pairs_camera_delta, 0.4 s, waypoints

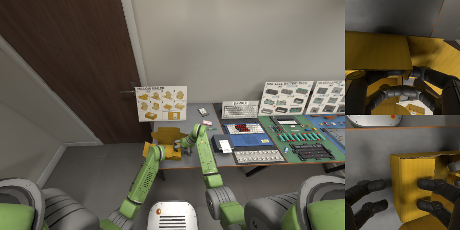R 54 242 800, -37 60 71, -93 -28 -25, 44, tips 18 -31 131, 18 29 130, -18 30 130, -18 -31 131. L -111 249 822, -13 21 97, -99 -1 -13, 0, tips 16 9 130, 18 -5 129, -18 -5 129, -18 5 129. Base. Camera 811, 0 -66 -75

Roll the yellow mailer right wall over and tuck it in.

R: position x=-15 y=+10 z=+15 rotation rx=-0.1 ry=+5.2 rz=-4.7 grip=-15 thumb thumb_x=+0 thumb_y=+7 thumb_z=+0 index index_x=+0 index_y=-9 index_z=+1 middle middle_x=+0 middle_y=-8 middle_z=+0 ring ring_x=+0 ring_y=+8 ring_z=+0 | L: position x=-1 y=+4 z=+3 rotation rx=-0.3 ry=-0.2 rz=+0.1 thumb thumb_x=+3 thumb_y=-21 thumb_z=-18 index index_x=-1 index_y=+25 index_z=-16 middle middle_x=+0 middle_y=+26 middle_z=-23 ring ring_x=+0 ring_y=-27 ring_z=-23 | base forward=+0 left=+0 turn_left=+0.0
